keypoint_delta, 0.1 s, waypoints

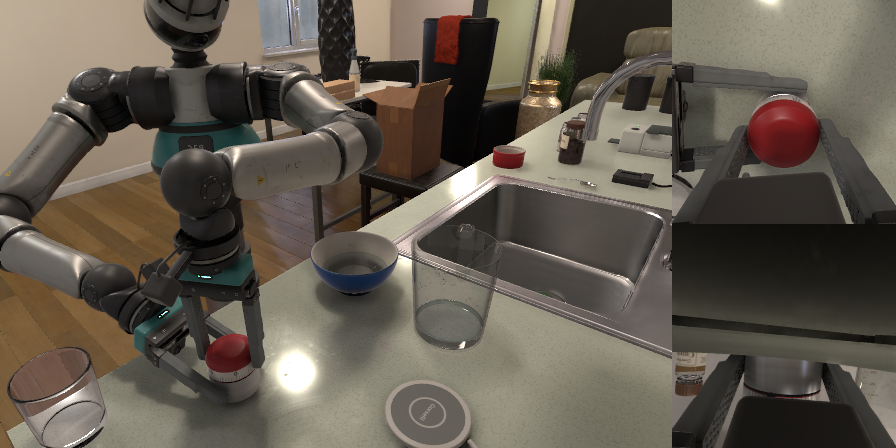R -144 417 409, 84 33 -43, 45 1 89, 62. L -147 380 410, 0 100 0, 97 0 -23, 62. Camera 437, -2 45 89, 100 4 0

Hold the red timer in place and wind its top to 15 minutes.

R500501500504499509495498492 L501500500489502501507500497
